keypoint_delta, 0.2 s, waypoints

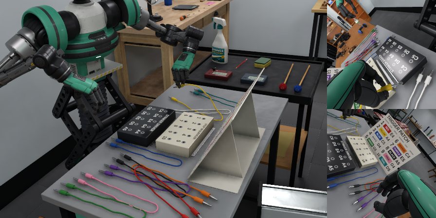R -276 508 1015, 0 100 1, 100 0 5, 18, tips 15 30 124, 21 63 125, 4 63 125, -12 64 122, -27 66 109. L 34 593 1367, 4 100 -1, 62 -2 78, 2, tips 15 -34 125, 16 -57 126, 7 -45 63, -10 -43 55, -22 -41 51. Base. Camera 1550, -3 46 89, 100 7 0

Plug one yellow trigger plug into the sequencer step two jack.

R500500500i500500500m500500501r500500500l500500500 L497500478529494469535494476t501484495i502514495m500500500r500500500l500500500 B500500500
